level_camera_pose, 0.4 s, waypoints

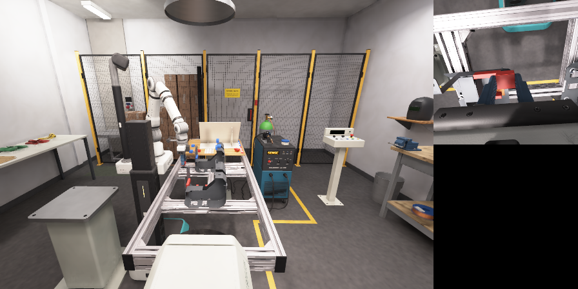R -217 455 1086, 0 100 0, 2 0 100, 31. Base. Camera 638, 0 30 96, 100 0 0
R446614521500600500502500600031 B500500500

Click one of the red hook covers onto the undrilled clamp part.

R446615522500600500502500600000
